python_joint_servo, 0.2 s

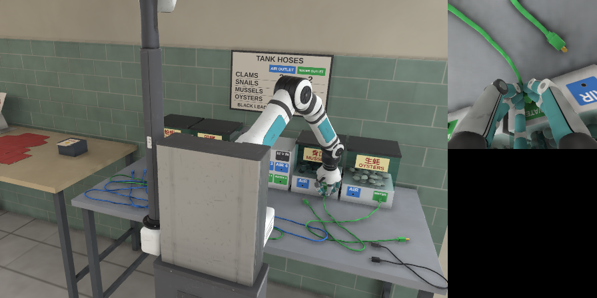R joints 24 41 94 17 29 -53, 662 -233 49, 31 1 -95, 92 26 31, 11, tips 0 -10 145, 13 -3 145, 13 10 146, -12 8 145, -6 -2 142. Torso joints 619. Base. Camera -824 -307 751, 88 34 -34, 37 -93 2
arm.servo_j([0.426, 0.714, 1.645, 0.294, 0.514, -0.926])
arm.gripper.move(0.011)
arm.move_thumb(0.000, -0.010, 0.145)
arm.move_index(0.013, -0.003, 0.145)
arm.move_middle(0.013, 0.010, 0.146)
arm.move_ring(-0.012, 0.008, 0.145)
arm.move_little(-0.006, -0.002, 0.142)
torso.move(0.619)
base.move(0.000, 0.000, 0.000)

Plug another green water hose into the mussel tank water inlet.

arm.servo_j([0.428, 0.701, 1.670, 0.352, 0.462, -0.976])
arm.gripper.move(0.001)
arm.move_thumb(0.000, 0.002, 0.137)
arm.move_index(-0.007, 0.002, 0.132)
arm.move_middle(-0.003, -0.004, 0.132)
arm.move_ring(0.005, -0.006, 0.131)
arm.move_little(0.008, 0.003, 0.133)
base.move(0.000, 0.000, 0.001)
